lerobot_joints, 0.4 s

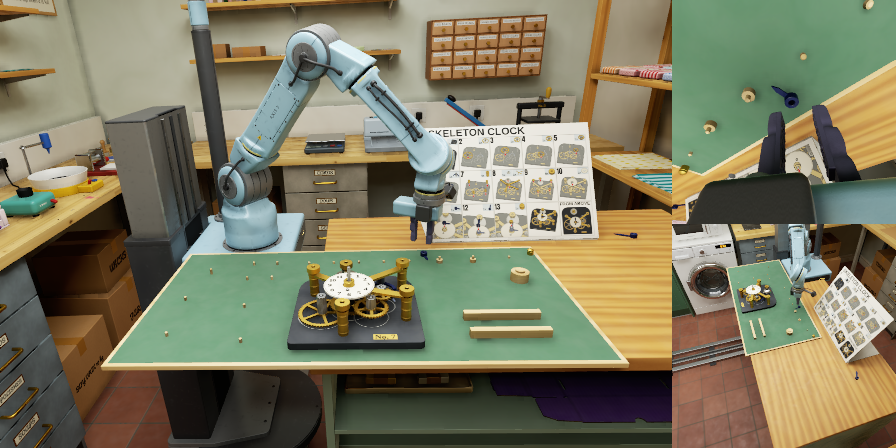R joints 35 35 16 105 -23 51 89, 515 -190 61, -1 5 -100, -89 45 4, 25. Torso joints 523. Base. Camera 364 -1121 482, -6 92 -38, 100 4 -5
{"j1.pos": 35.2, "j2.pos": 34.6, "j3.pos": 16.1, "j4.pos": 105.1, "j5.pos": -23.0, "j6.pos": 50.9, "j7.pos": 89.0, "grip.pos": 35, "t1.pos": 522.6, "forward.pos": 0.0, "left.pos": 0.0, "turn_left.pos": 0.0}

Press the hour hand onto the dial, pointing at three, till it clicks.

{"j1.pos": 32.9, "j2.pos": 35.5, "j3.pos": 15.0, "j4.pos": 106.2, "j5.pos": -25.5, "j6.pos": 47.0, "j7.pos": 89.2, "grip.pos": 35, "t1.pos": 522.6, "forward.pos": 0.0, "left.pos": 0.0, "turn_left.pos": 0.0}
